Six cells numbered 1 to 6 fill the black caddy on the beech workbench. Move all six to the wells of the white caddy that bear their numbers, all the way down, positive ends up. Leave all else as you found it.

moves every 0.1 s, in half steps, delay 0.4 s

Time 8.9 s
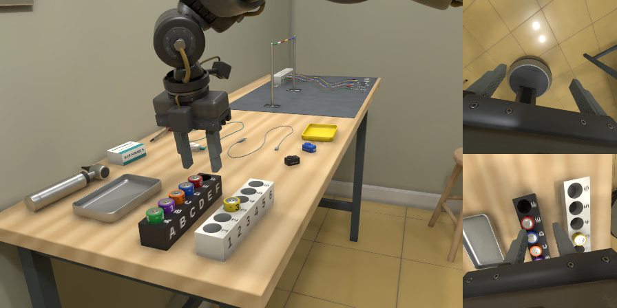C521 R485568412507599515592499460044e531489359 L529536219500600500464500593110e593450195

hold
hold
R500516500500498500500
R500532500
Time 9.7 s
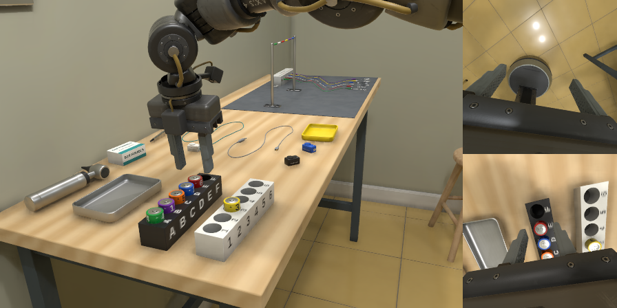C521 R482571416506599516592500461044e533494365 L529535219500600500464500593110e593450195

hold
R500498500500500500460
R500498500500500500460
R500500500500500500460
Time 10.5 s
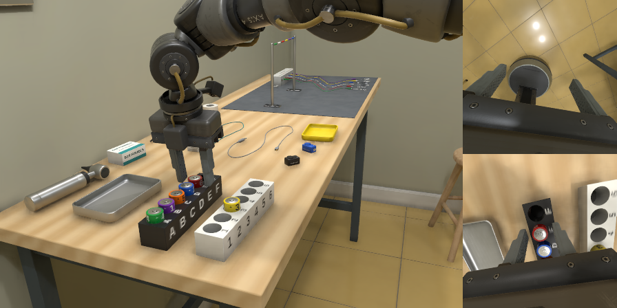C521 R482576416506599516592500462036e532497365 L529536219500600500464500593110e593450195

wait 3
R500478500
R500454500
R500428500500502500500
R506420498e514460503
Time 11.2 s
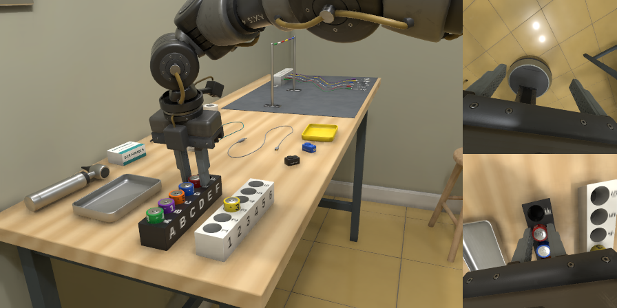C521 R483576416506599516592500462025e532497365 L529536219500600500464500593110e593450195

R526430497502502499500
R550450497502502499500
R577474495499504498500
R595488493
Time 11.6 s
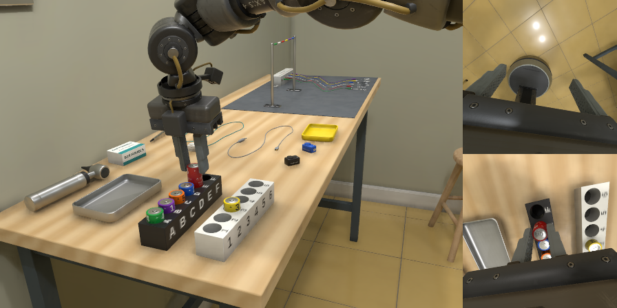C521 R482568416507599516592500461025e534493365 L529536219500600500464500593110e593450195

R592494494500504500500
R577500495
R551516498501502497500
R530532500
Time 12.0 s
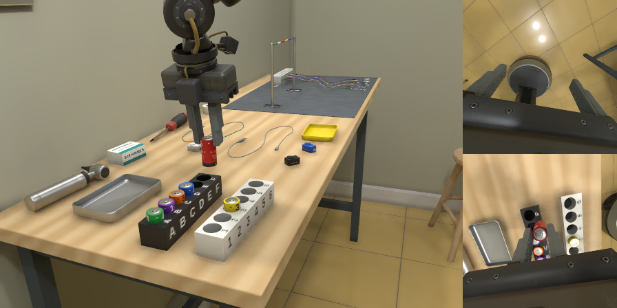C521 R492558416507598516592500460025e534481358 L529536219500600500464500593110e593450195

R513540500499502498500
R504540500
R502526499500502500500
hold
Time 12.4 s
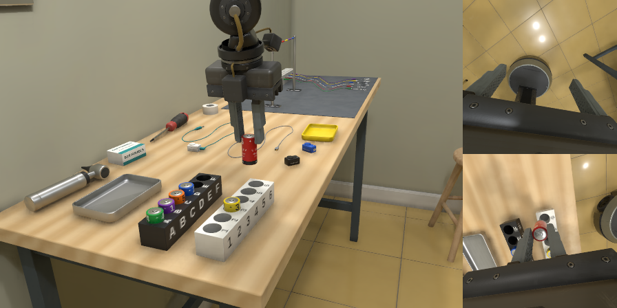C521 R507558415507598516591501458025e531478347 L529535219500600500464500593110e593450195

hold
hold
hold
R500504500
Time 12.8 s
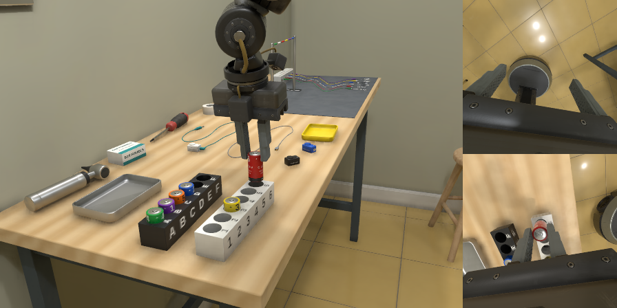C521 R509566415508598516590500457025e529482347 L529536219500600500464500593110e593450195

R500510500
R502516499
R502522499
R500528500
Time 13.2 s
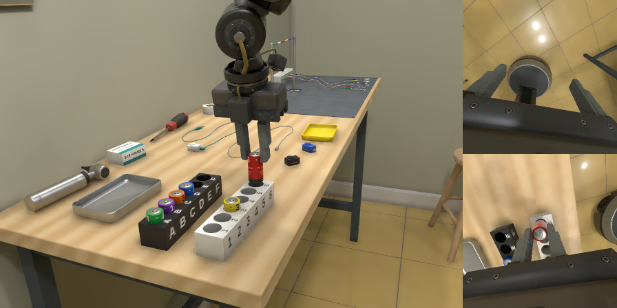C521 R509566415508598516590500457025e529482347 L529536219500600500464500593110e593450195

R499534498
R500532500
R500526500
R502514499
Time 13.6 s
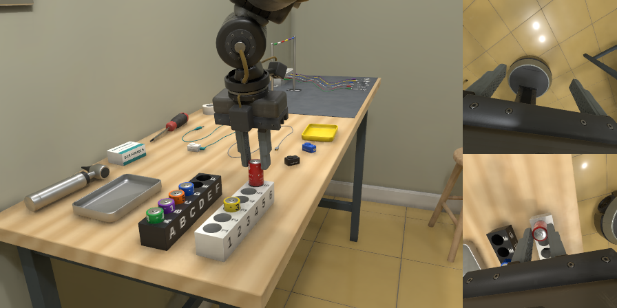C521 R509570415508598516590500457025e528484347 L529535219500600500464500593110e593450195

R502504499
hold
hold
R500500500500500500510
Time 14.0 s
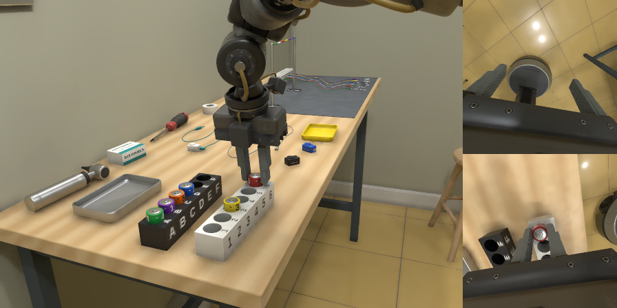C521 R509576415508598516590500457025e527488348 L529536219500600500464500593110e593450195

hold
hold
hold
hold
hold
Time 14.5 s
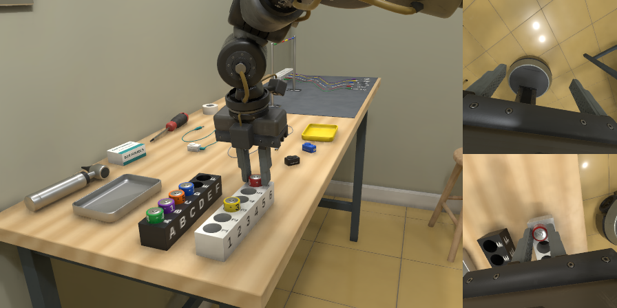C521 R509576415508598516590500457026e527489348 L529536219500600500464500593110e593450195

R499476498500500500509
R493456498500498500500
R472450493
R448460487500496500500
R419478483
R399496480500496500500
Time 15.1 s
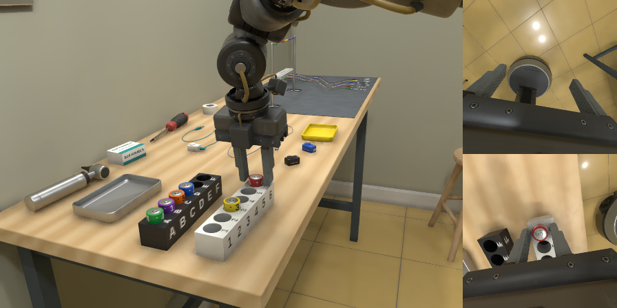C521 R509575415508598516590500457035e527488347 L529536219500600500464500593110e593450195

R399506482
R415508484498496501500
R440510488
R463514492501498502500
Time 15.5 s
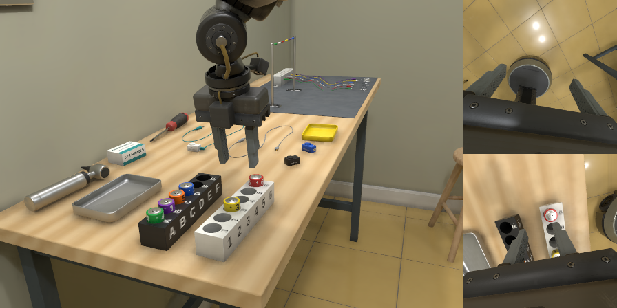C521 R499567412508598516591500459044e529484349 L529535219500600500464500593110e593450195

R482512496
R493506498
hold
hold
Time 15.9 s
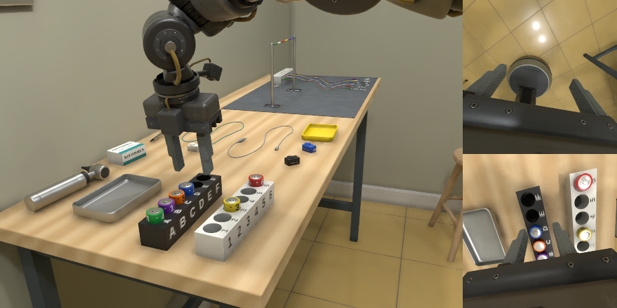C521 R482568409508598516592499461044e531491359 L529536219500600500464500593110e593450195

R500516500
R500532500499500503500
R500534500
R500524500
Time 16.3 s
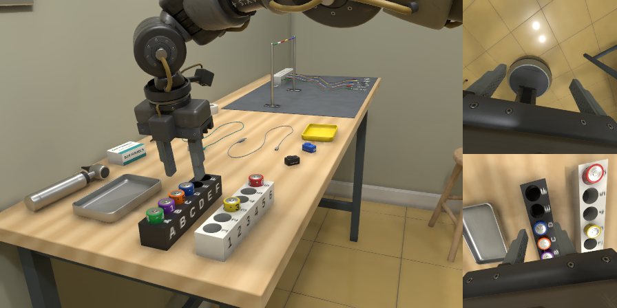C521 R479570409507598516592500461044e530493360 L529536219500600500464500593110e593450195

R502512499
hold
hold
R499498498500498500460
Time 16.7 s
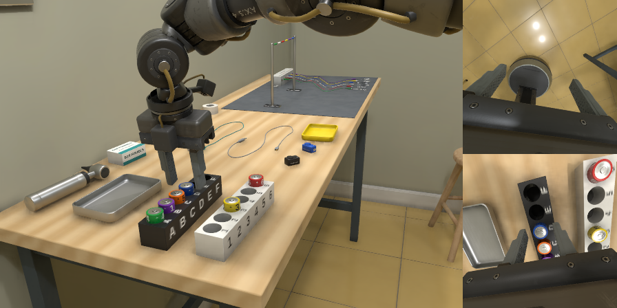C521 R479575409506599516592500461044e530496360 L529536219500600500464500593110e593450195

R500500500500498500460
R500500500500500500460
hold
R500498500500500500471
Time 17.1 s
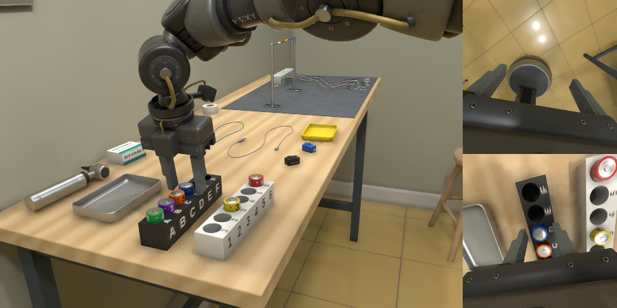C521 R479576409506599516592501461044e529496359 L529535219500600500464500593110e593450195

hold
hold
hold
hold
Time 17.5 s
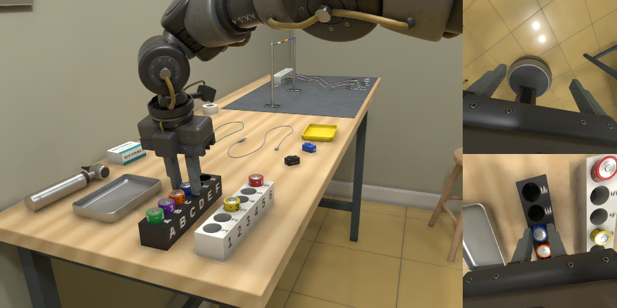C521 R479576409506599516592500462025e529497359 L529536219500600500464500593110e593450195

hold
R502476499
R501452497500502500500
R501430497e514466510
R504422494499502498500
R516432479
R529452457499502498500
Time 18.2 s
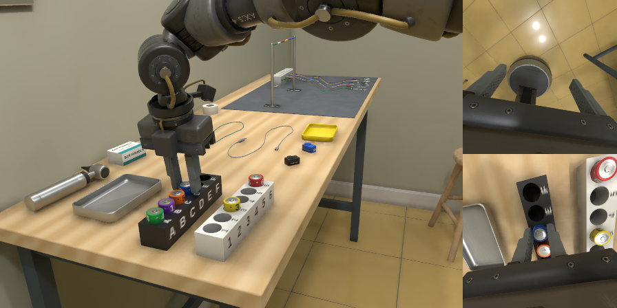C521 R479575409506599516592500462025e530496359 L529536219500600500464500593110e593450195

R545472432502504499500
R556484415
R557492417502504499500
R548500433
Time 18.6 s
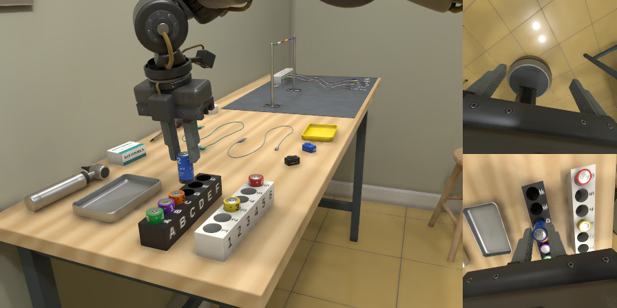C521 R481561407507599515592500461025e532487359 L529535219500600500464500593110e592450195

R533518458499502498500
R518534479499502496500
R507542491
R502540495500502500500
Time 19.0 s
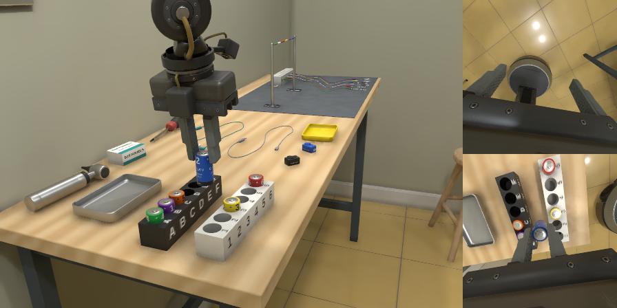C521 R490557392506599516591501459025e528477333 L529536219500600500464500593110e593450195

R501526497
hold
hold
hold
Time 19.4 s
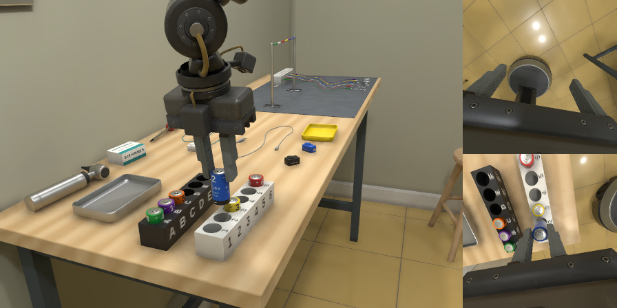C521 R495562386508598515590499457025e526479325 L529536219500600500464500593110e592450195

hold
R500504500
R500510500
R500518500
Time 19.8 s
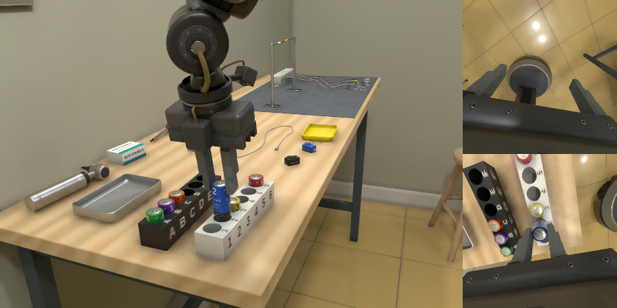C521 R495566386508598516590500457025e525481324 L529535219500600500464500593110e593450195

R500522500
R502528499
R502534499
R502534499
R500526500
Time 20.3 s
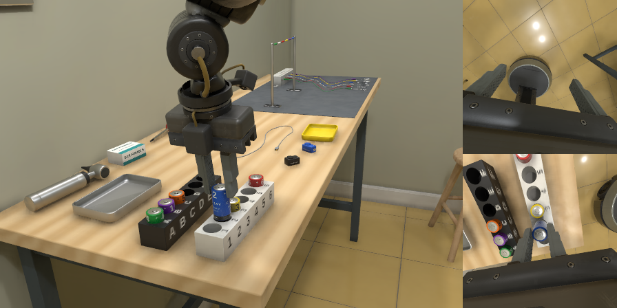C521 R495568386508598516590500457025e524483324 L529535219500600500464500593110e593450195

R500514500
hold
hold
R499500498500500500510
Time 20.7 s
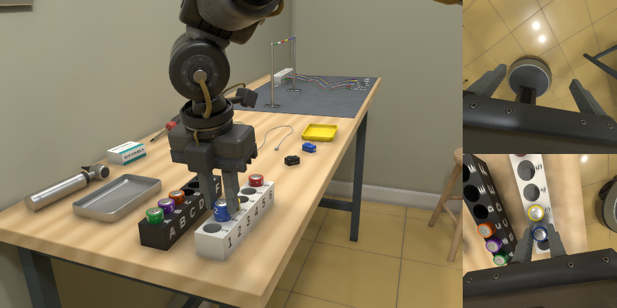C521 R495575386508598516590500456025e523487324 L529536219500600500464500593110e593450195

hold
hold
hold
hold
